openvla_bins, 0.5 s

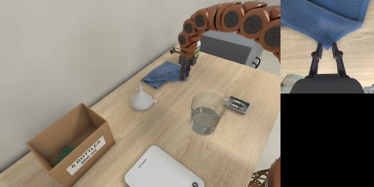R 246 -98 920, 9 72 69, 71 -53 46, 29. Camera 611, -9 -72 -69

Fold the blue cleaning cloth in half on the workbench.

129 132 133 128 129 127 77
